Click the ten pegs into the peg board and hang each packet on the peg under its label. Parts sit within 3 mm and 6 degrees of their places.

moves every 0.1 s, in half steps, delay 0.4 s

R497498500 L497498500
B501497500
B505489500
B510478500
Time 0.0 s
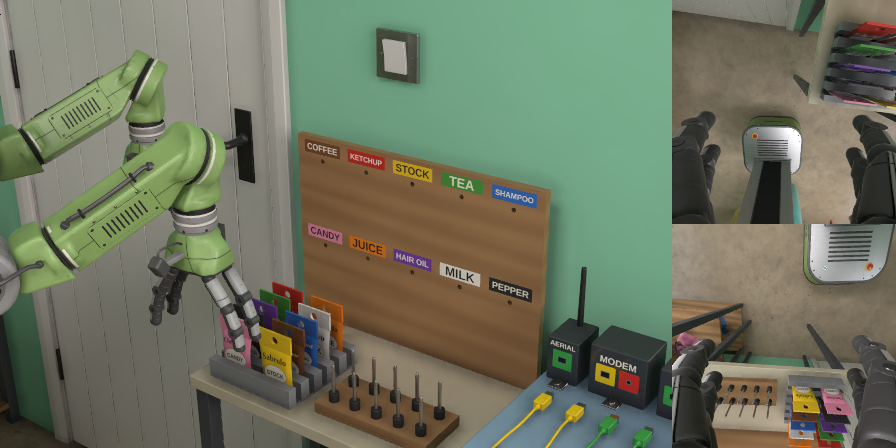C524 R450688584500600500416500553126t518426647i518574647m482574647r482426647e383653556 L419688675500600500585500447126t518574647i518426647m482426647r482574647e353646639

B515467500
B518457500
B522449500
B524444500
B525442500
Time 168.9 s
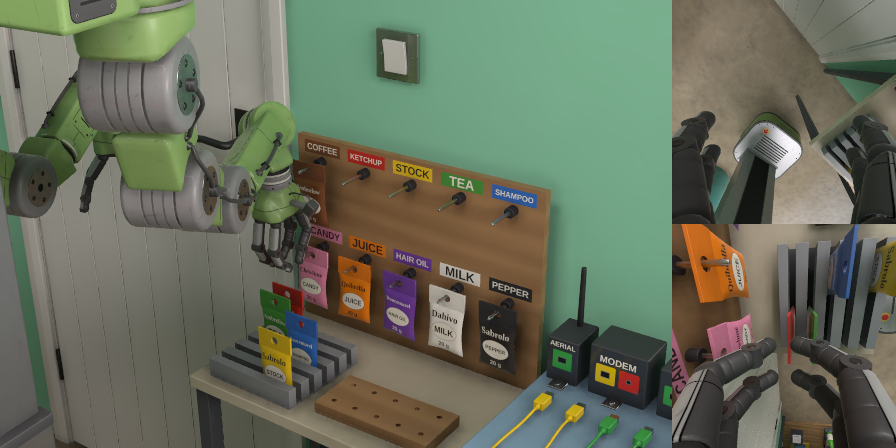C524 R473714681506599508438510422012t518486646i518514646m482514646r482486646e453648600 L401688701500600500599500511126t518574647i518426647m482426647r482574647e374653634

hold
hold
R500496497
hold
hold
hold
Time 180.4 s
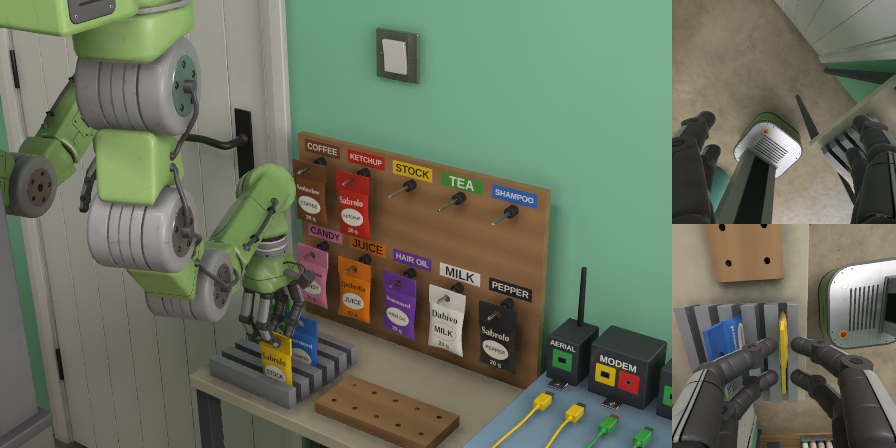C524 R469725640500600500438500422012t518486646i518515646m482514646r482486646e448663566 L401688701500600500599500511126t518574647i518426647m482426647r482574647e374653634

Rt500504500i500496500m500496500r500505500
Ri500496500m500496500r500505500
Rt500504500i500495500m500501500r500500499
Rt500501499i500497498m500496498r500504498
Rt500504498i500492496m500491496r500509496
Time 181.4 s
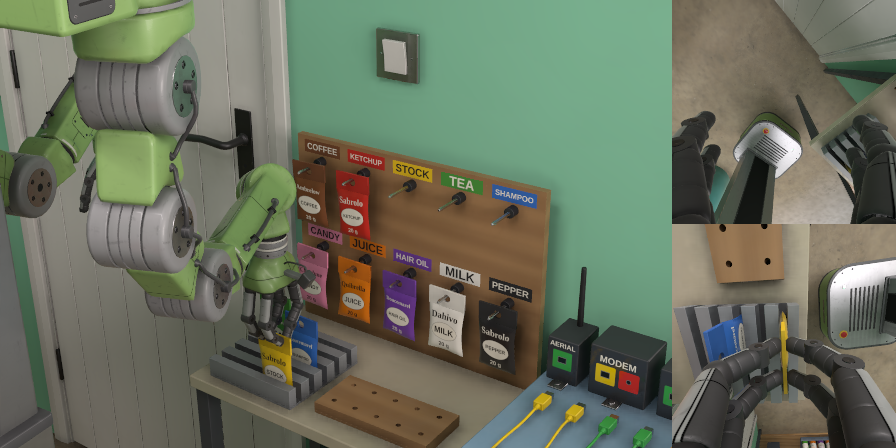C524 R469725640500600500438500422000t518492646i518508646m482508646r482493646e448663566 L401688701500600500599500511126t518574647i518426647m482426647r482574647e374653634

R500452497
R500420497
R503400497501500499500
R524386506506500497500
R550386513508500494500
R582396523514500488500
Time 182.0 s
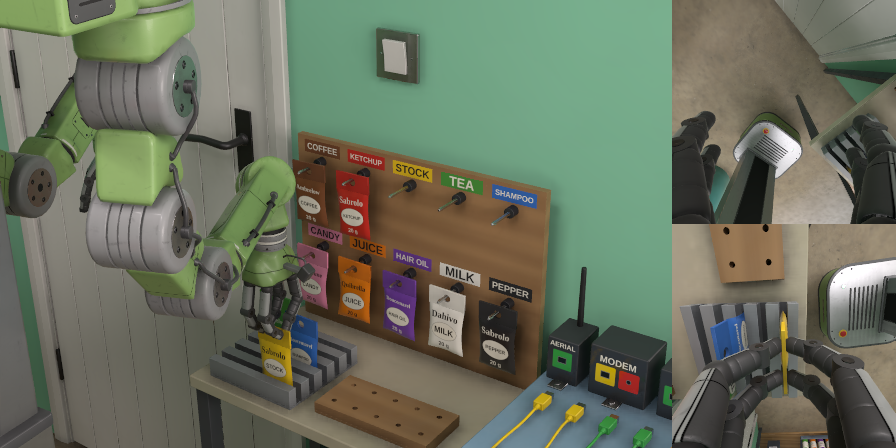C524 R469720640500600500438500422000t518493646i518508646m482508646r482493646e448662566 L401688701500600500599500511126t518574647i518426647m482426647r482574647e374653634

R603408529519498485500
R616416532522498482500
R618418534522500482500
R612422534522500482500
R604432537519500485500
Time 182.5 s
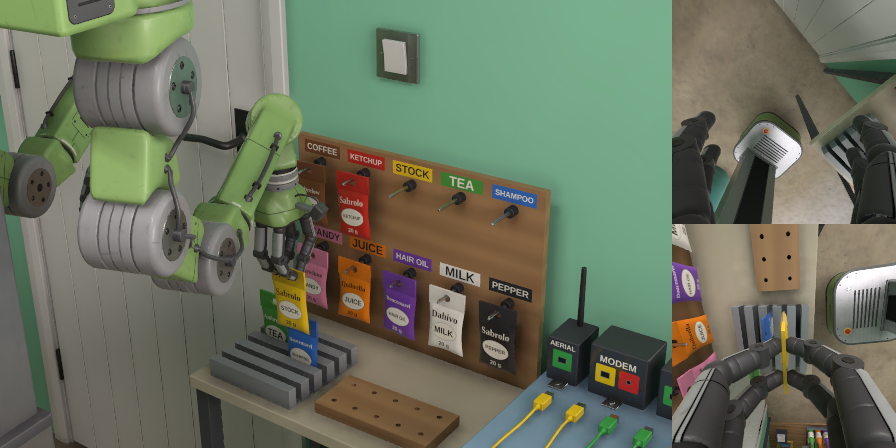C524 R481691644506599508438510422000t518493646i518508646m482508646r482493646e453653571 L401688701500600500599500511126t518574647i518426647m482426647r482574647e374653634

R581454538512500489500
R554476538507500493500
R524494524
R506498508
hold
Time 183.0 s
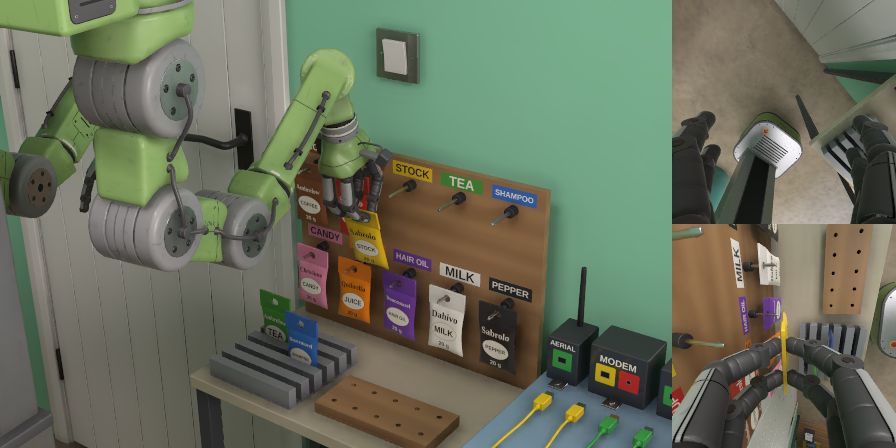C524 R510672654519595525442532425000t518493646i518508646m482508646r482493646e464647580 L401688701500600500599500511126t518574647i518426647m482426647r482574647e374653634

hold
hold
hold
R506500508499500501500
R514500518497500503500
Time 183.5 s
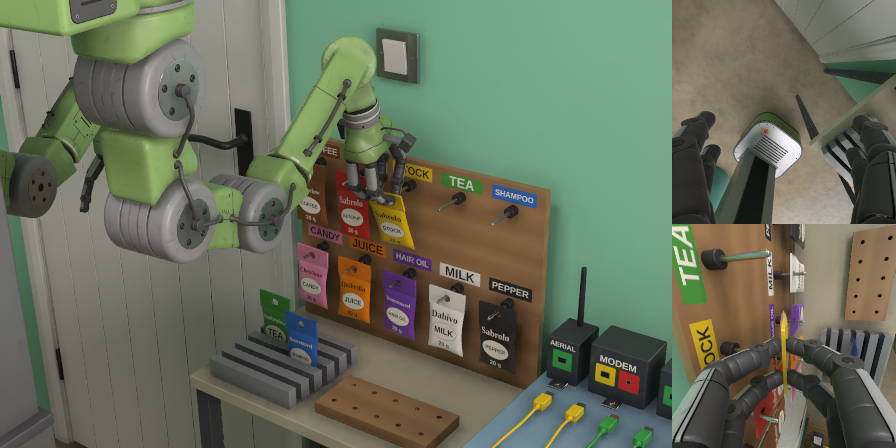C524 R515671658521594527442534426000t518493646i518508646m482508646r482493646e466646582 L401688701500600500599500511126t518574647i518426647m482426647r482574647e374653634

R518498522497500503500
R518498519
R515498516501500499500
R514500515506500497500
R512500516508500494500
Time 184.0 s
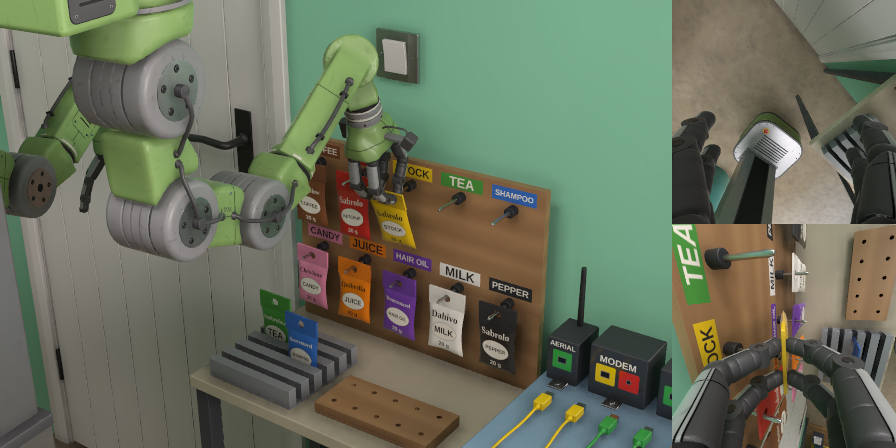C524 R517671661520595526442532425000t518493646i518508646m482508646r482493646e468643586 L401688701500600500599500511126t518574647i518426647m482426647r482574647e374653634

R511500515508500494500
R506500508
hold
R501498499501500499500
hold
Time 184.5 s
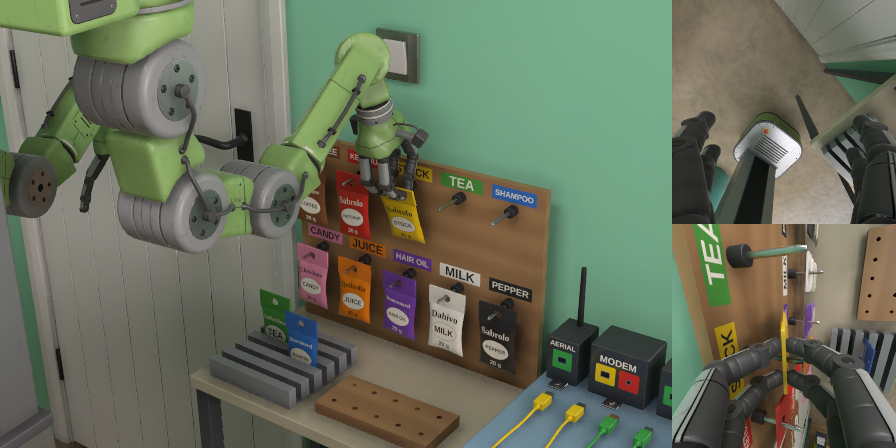C524 R521671666522593528443536426000t518493646i518508646m482508646r482493646e470643588 L401688701500600500599500511126t518574647i518426647m482426647r482574647e374653634

hold
Rt500505498i500492496m500491496r500509496
Rt500502499i500497499m500497499r500503499
Rt500499500i500501500m500501500r500499500
Rt500499500i500501500m500501500r500499500
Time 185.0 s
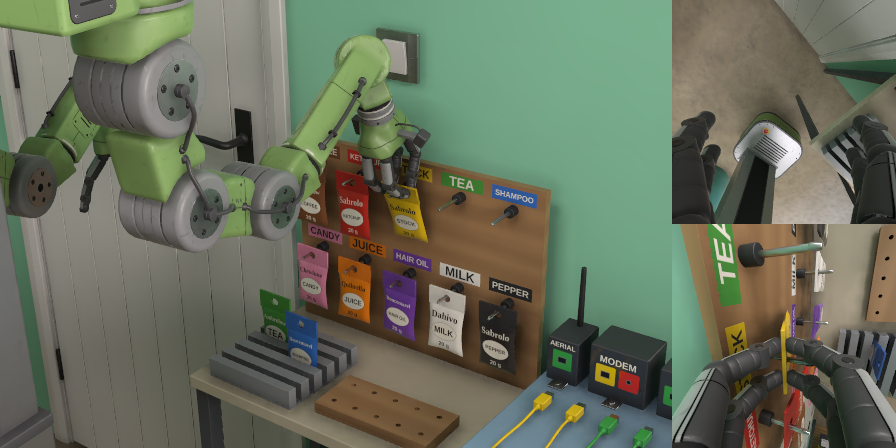C524 R522671667523593530443538427000t518492646i518508646m482508646r482493646e470644588 L401688701500600500599500511126t518574647i518426647m482426647r482574647e374653634

Rt500498500i500502500m500502500r500498500
hold
hold
hold
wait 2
Ri500501500r500498500
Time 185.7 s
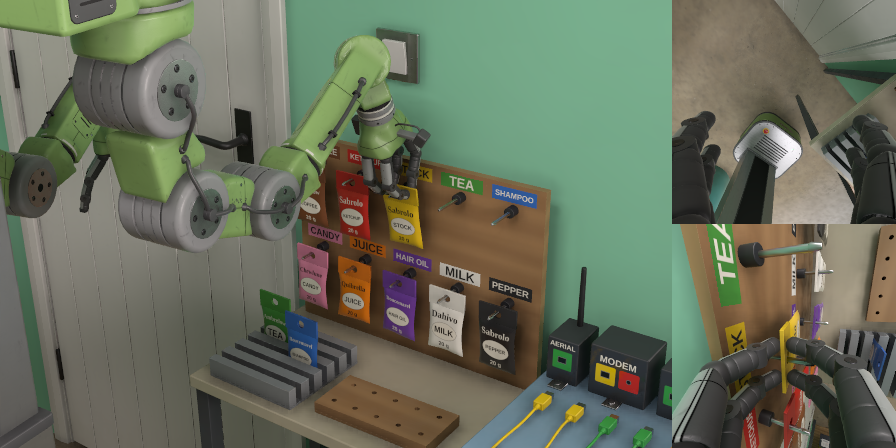C524 R522671667523593530443538427005t518490646i518510646m482511646r482490647e470644588 L402688701500600500599500511126t518574647i518426647m482426647r482574647e374653634

hold
hold
R497486494t500497500i500503500m500503500r500497500
R491474489t500496500
R476468470
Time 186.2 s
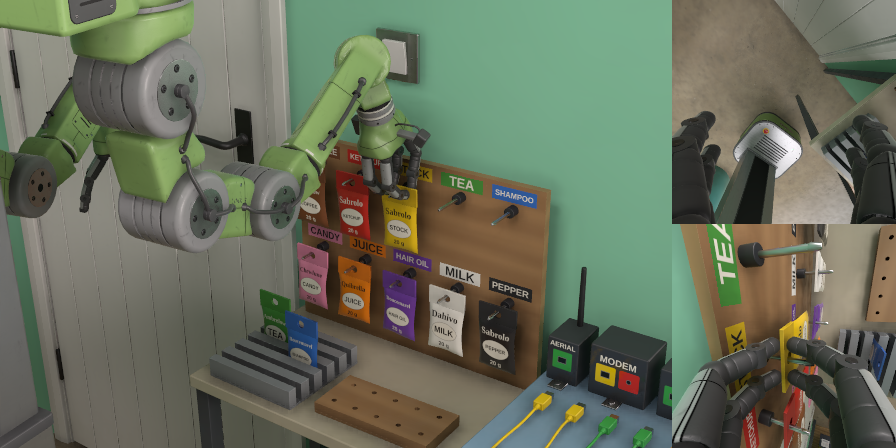C524 R522671667523593530443538427005t518490646i518511646m482511646r482489647e470644588 L402688701500600500599500511126t518574647i518426647m482426647r482574647e374653634

R455476454499500501500t500498501
R429506463493500505500r500499500
R407542486488502511500m500501500
R399572514482502514500
R397584531481500515500
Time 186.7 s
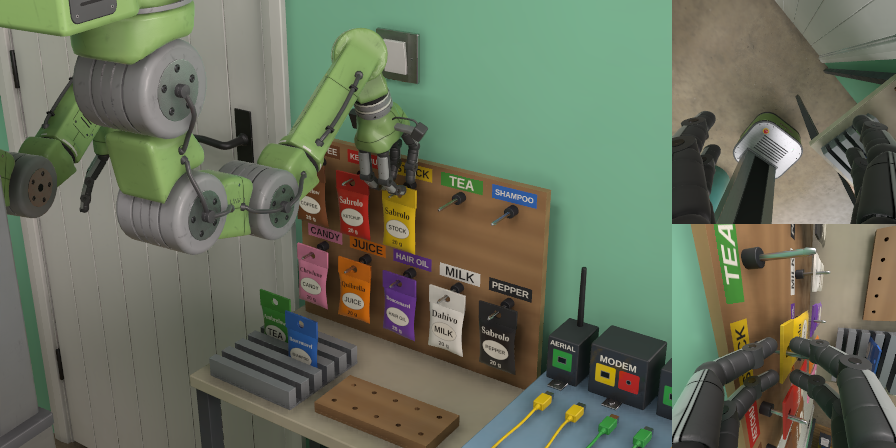C524 R519667663523593530443538427012t518486646i518514646m482513646r482486647e467644585 L402688701500600500599500511126t518574647i518426647m482426647r482574647e374653634

R399586538481500515500
R399588538481500515500
R400586536482500516500
R401586535482500516500
R414590530485500514500
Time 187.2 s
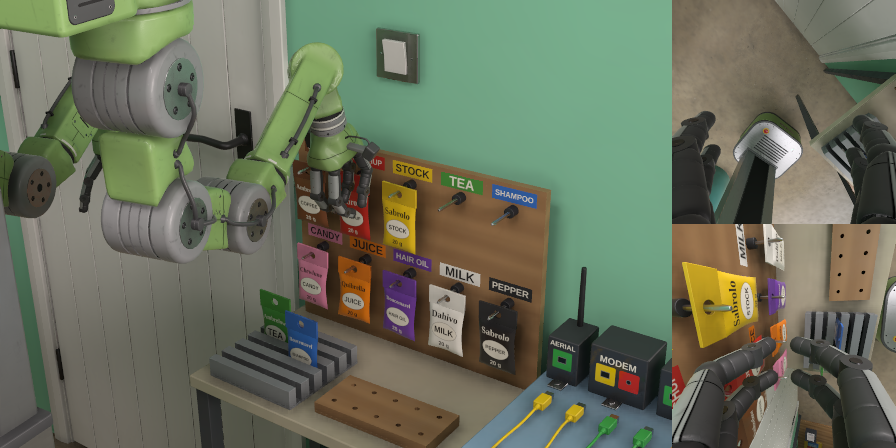C524 R498679663516597520440525424013t518485647i518514646m482514646r482486647e460647585 L401688701500600500599500511126t518574647i518426647m482426647r482574647e374653634

R432592525488500511500
R458582513
R483562504
R497534497503500503500
hold
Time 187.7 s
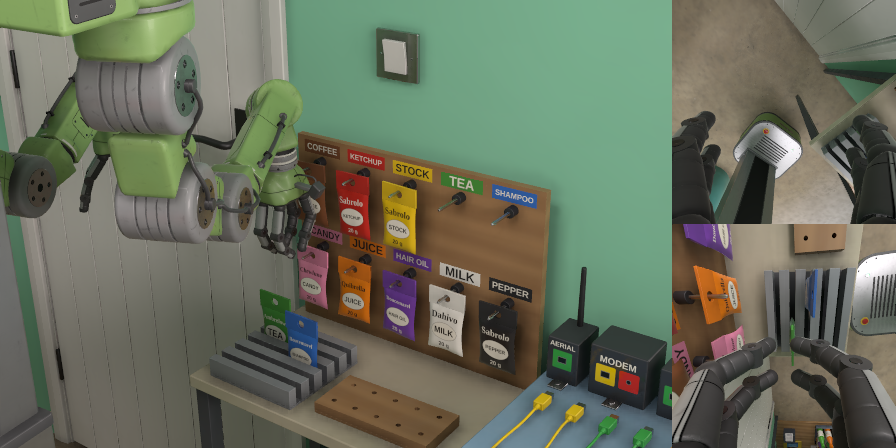C524 R471704673503600501438503422013t518485647i518514646m482514646r482486647e453648597 L401688701500600500599500511126t518574647i518426647m482426647r482574647e374653634

hold
hold
hold
hold
R501498499
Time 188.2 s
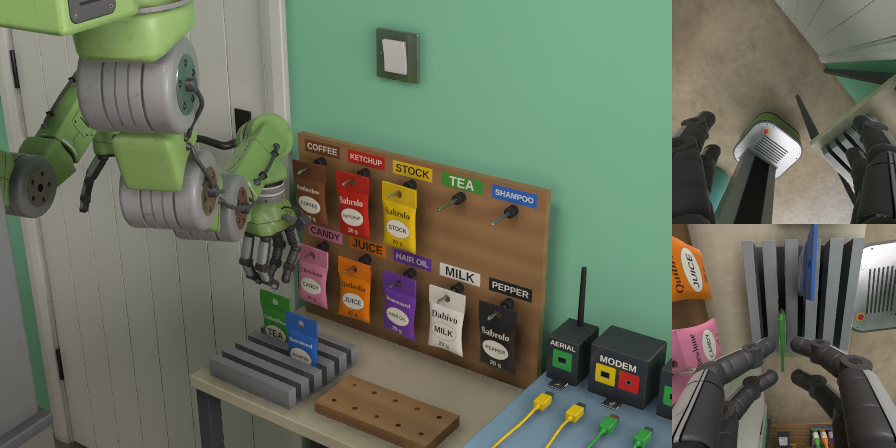C524 R467715674500600500438500422013t518485647i518514646m482514646r482486647e453650598 L401688701500600500599500511126t518574647i518426647m482426647r482574647e374653634

R503498500
hold
hold
hold
R500516497
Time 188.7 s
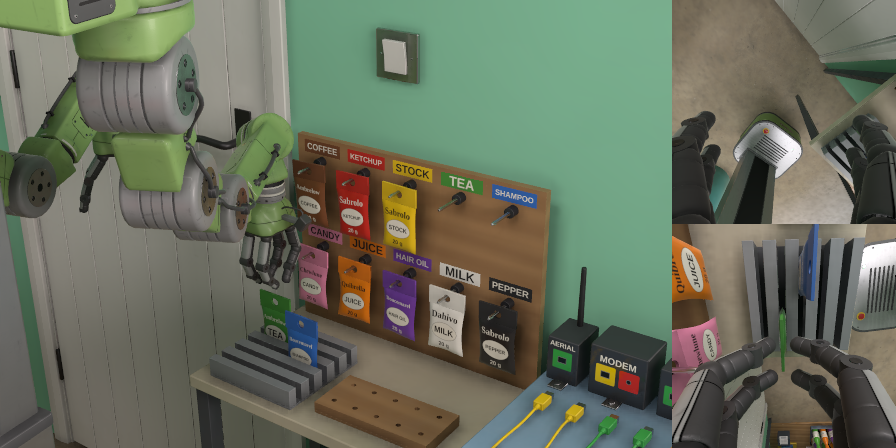C524 R467715674500600500438500422013t518485647i518514646m482514646r482486647e453650598 L401688701500600500599500511126t518574647i518426647m482426647r482574647e374653634

R500536497
R501546496
R501542496
R500524497
hold
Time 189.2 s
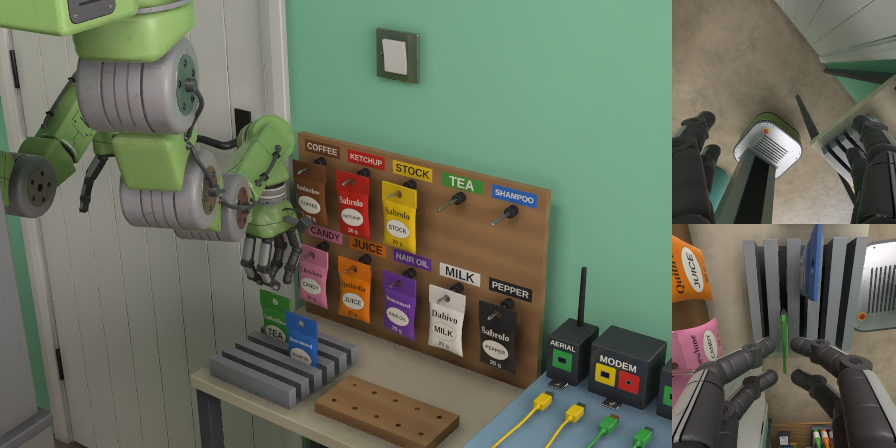C524 R468719674500600500438500422013t518485647i518514646m482514646r482486647e453650598 L401688701500600500599500511126t518574647i518426647m482426647r482574647e374653634

hold
R500498497
Rt500504500i500498501m500498501r500503500
Rt500506500i500496501m500496501r500506500
Rt500506500i500496500m500495500
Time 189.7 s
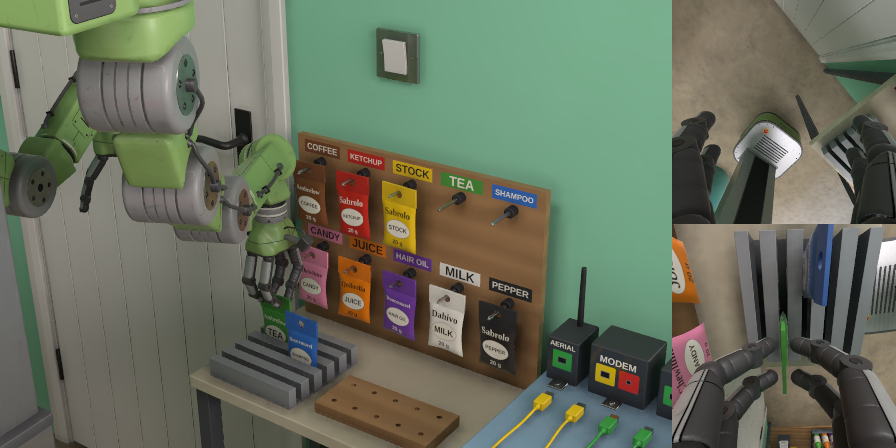C524 R468725674500600500438500422013t518485647i518514646m482514646r482486647e453651599 L401688701500600500599500511126t518574647i518426647m482426647r482574647e374653634

Rt500506500i500494500m500494500r500506500
Rt500506500i500494500m500494500r500506500
Rt500502500i500497500m500494500
R500496497t500504498i500495498m500495498r500505498
R500478497t500507496i500490495m500490495r500509495
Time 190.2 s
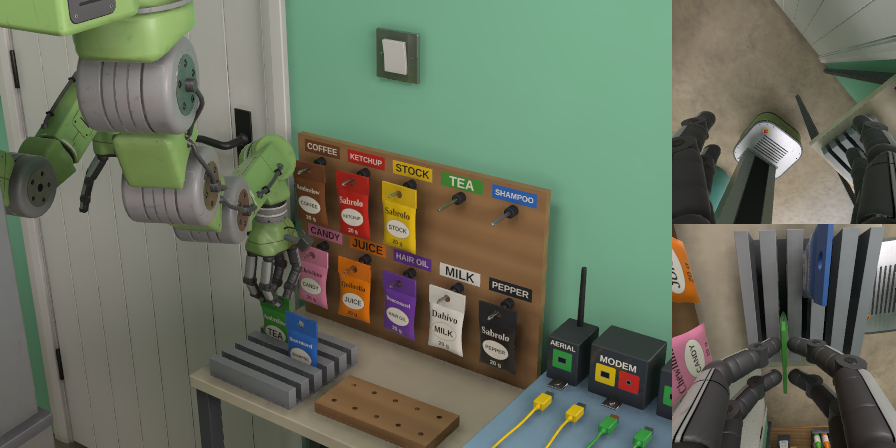C524 R468725674500600500438500422003t518492647i518510647m482510647r482491647e453651599 L401688701500600500599500511126t518574647i518426647m482426647r482574647e374653634

R500456497t500510494i500485492m500486492r500514492
R504428496i500486493
R512412489501498499500
R547410469505498494500t500509496
R581420449510500492500
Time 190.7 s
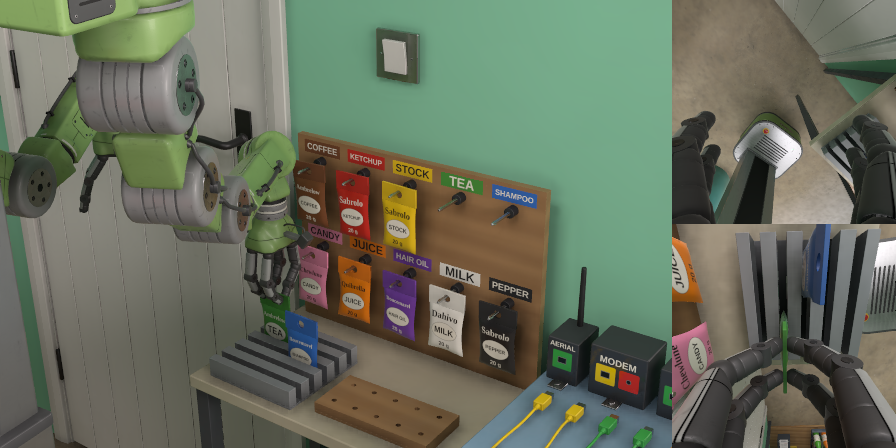C524 R468720674500600500438500422000t518494647i518508647m482508647r482493647e453650598 L401688701500600500599500511126t518574647i518426647m482426647r482574647e374653634

R603424437511502491500
R607426435512500489500e526494451 Le502502504
R607426435512500489500
R606426437511500488500
R606428437511500488500
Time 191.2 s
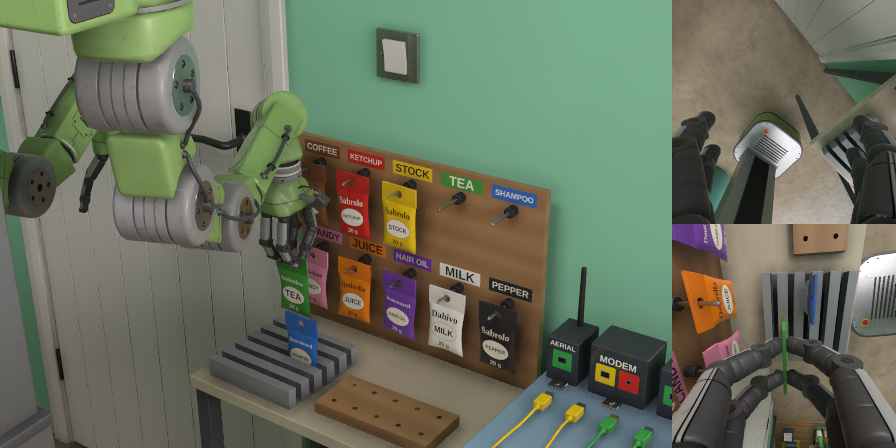C524 R481700666504600507438508422000t518493646i518508646m482508646r482493646e456651589 L401688701500600500599500511126t518574647i518426647m482426647r482574647e374653634

R604426438511500488500
R603426437512500489500
R604428438512500489500
R601442448512500489500
R593458466509500490500
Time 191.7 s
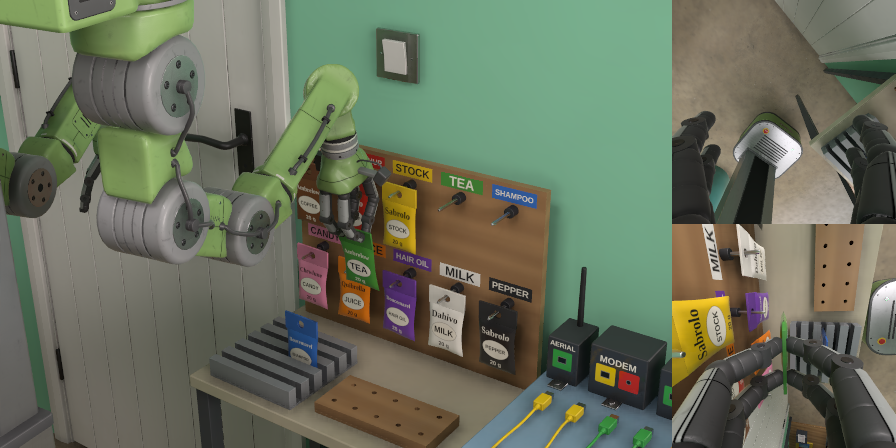C524 R508681651513597518440523423000t518493646i518508646m482508646r482493646e463649578 L401688701500600500599500511126t518574647i518426647m482426647r482574647e374653634

R568486494
R542508513
R518514516
hold
hold
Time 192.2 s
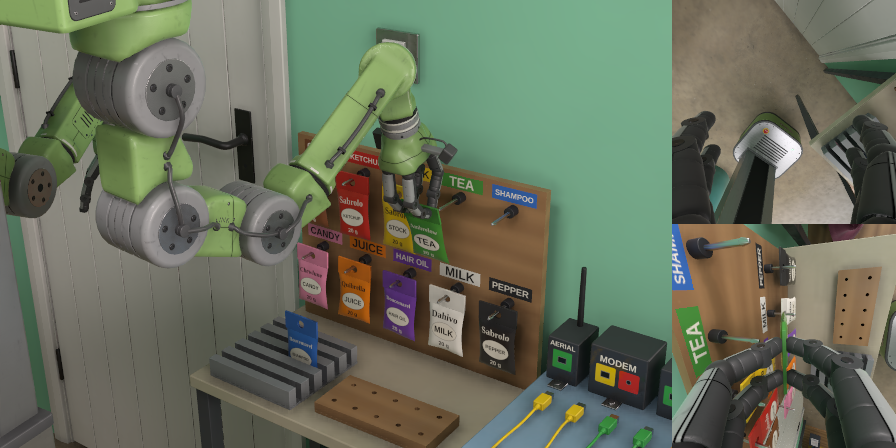C524 R532669641521594527442534426000t518493646i518508646m482508646r482493646e472645575 L402688701500600500599500511126t518574647i518426647m482426647r482574647e374653634

hold
R497498497
hold
R497500500
R497500500
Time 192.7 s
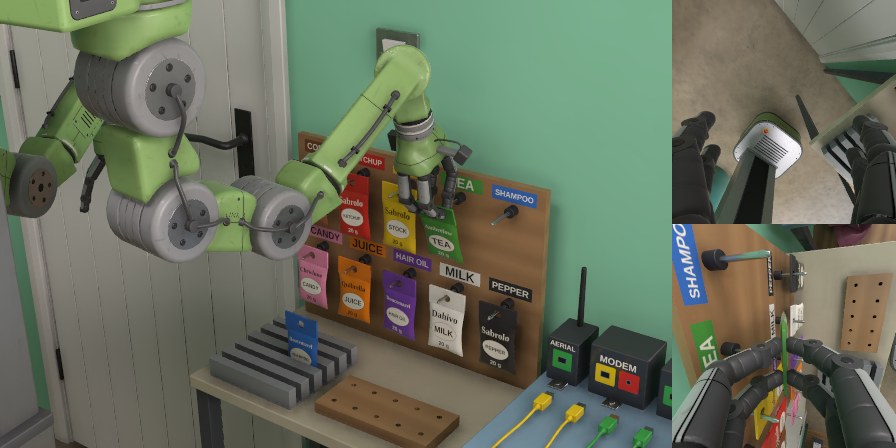C524 R535671644521594527442534426000t518493646i518508646m482508646r482493646e473645577 L401688701500600500599500511126t518574647i518426647m482426647r482574647e374653634

hold
hold
hold
R506498505
R514498515499500501500
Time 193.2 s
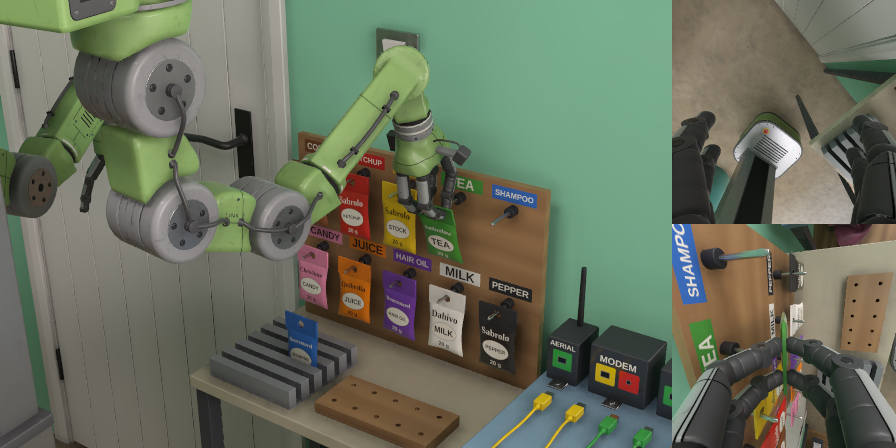C524 R535671644521594526442534426000t518493646i518508646m482508646r482493646e473645577 L402688701500600500599500511126t518574647i518426647m482426647r482574647e374653634

R517498520497500503500
R517498520
R514500518501500499500
R512498516506500497500
R511500515507500495500
R512498514508500494500
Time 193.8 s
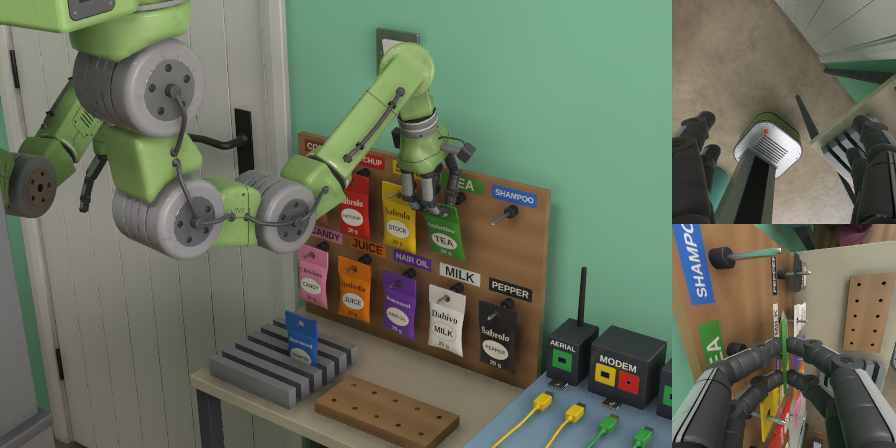C524 R537671647520595525442532425000t518493646i518508646m482508646r482493646e476642581 L402688701500600500599500511126t518574647i518426647m482426647r482574647e374653634

R506500508
hold
R500500500501500499500
R499500499
hold
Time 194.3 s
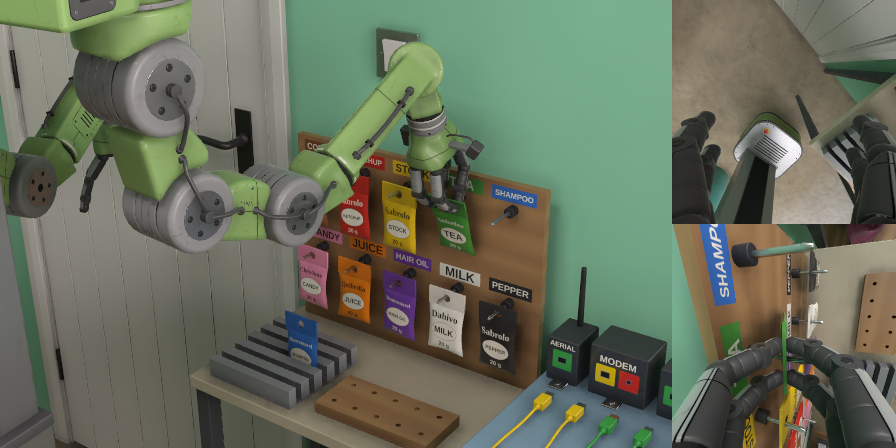C524 R541671652522593529443537427000t518493646i518508646m482508646r482493646e477643582 L401688701500600500599500511126t518574647i518426647m482426647r482574647e374653634

hold
hold
hold
R498498496
hold
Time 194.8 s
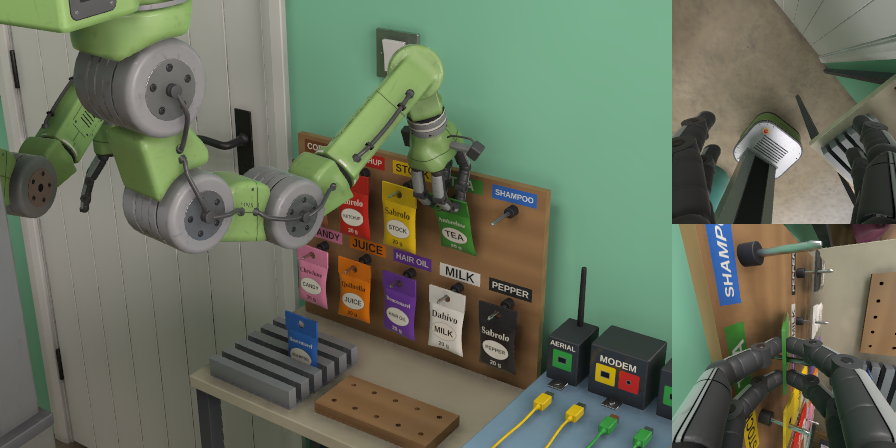C524 R541671652523593530443538427000t518493646i518508646m482508646r482493646e477643582 L402688701500600500599500511126t518574647i518426647m482426647r482574647e374653634

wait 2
R499498499t500505498i500493497m500494497r500506497
R500498500t500500501i500499500m500499500r500501500
Rt500499500i500501500m500501500r500499500
Rt500498500i500502500m500501500r500499500
Rt500498499i500502500m500502500r500498500
Rt500498499i500503499m500503499r500498499
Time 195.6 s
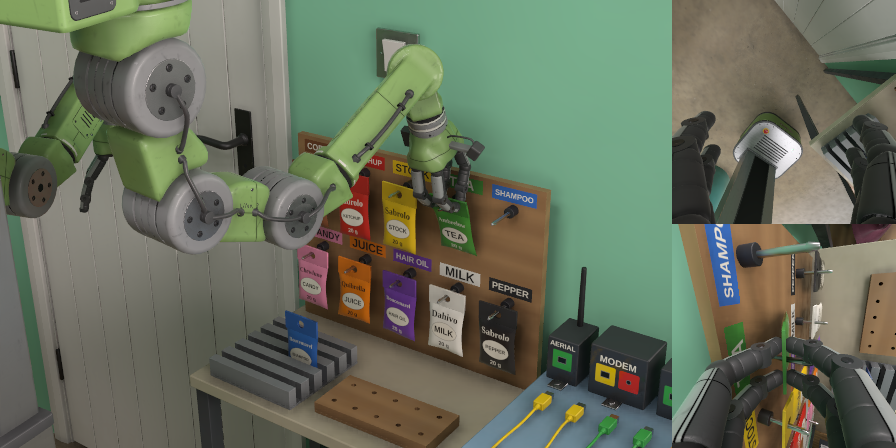C524 R541671652523593530443538427000t518493647i518508647m482508646r482493646e477643582 L402688701500600500599500511126t518574647i518426647m482426647r482574647e374653634

Rt500498499r500498499
Ri500501500m500502500
Rt500499500m500501500r500499500
hold
hold
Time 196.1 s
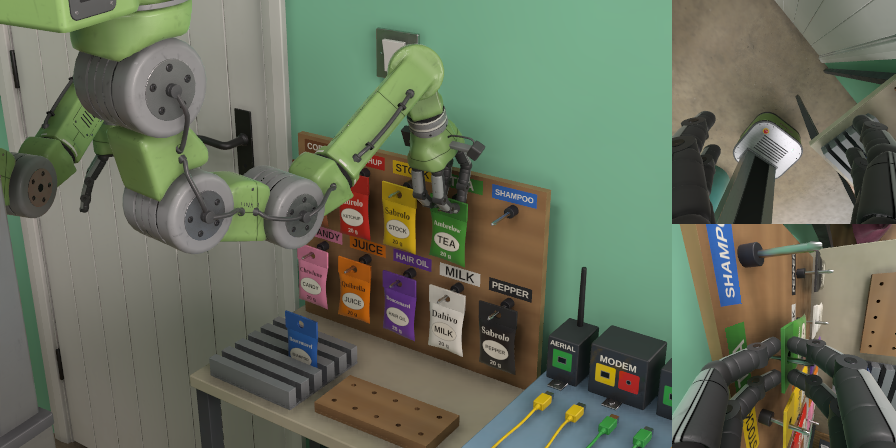C524 R541671652523593530443538427006t518489646i518512646m482511646r482490646e477643582 L402688701500600500599500511126t518574647i518426647m482426647r482574647e374653634

Rr500499501
hold
Rt500499500r500499500
hold
hold
